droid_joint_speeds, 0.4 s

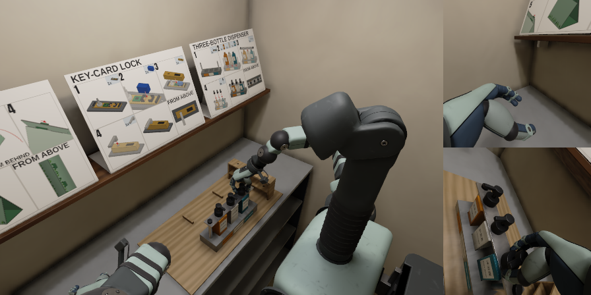R joints 130 65 56 125 54 3 -59, 453 -235 149, -5 -3 -100, 88 47 -6, 29, tips 9 16 104, 21 58 106, 6 58 106, -8 36 47. L joints 153 37 22 136 66 36 87, 495 341 226, 75 -17 -64, -21 -98 1, 47, tips 12 -9 104, 20 -69 105, 6 -69 105, -8 -34 55. Torso joints 748. Base. Camera 19 384 866, 54 -63 -56, -76 -65 -1

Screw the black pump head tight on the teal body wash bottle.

[0.18, -0.03, 0.07, -0.02, 0.14, -0.19, 0.09, 0.42, 0.007, -0.021, 0.000, -0.003, 0.026, 0.000, 0.000, 0.028, 0.001, 0.000, -0.005, 0.013, 0.00, 0.00, 0.00, 0.00, 0.00, 0.00, 0.00, 0.41, 0.000, 0.000, 0.000, 0.000, 0.000, 0.000, 0.000, 0.000, 0.000, 0.000, 0.000, 0.000, 0.000, 0.000, 0.000, 0.000]
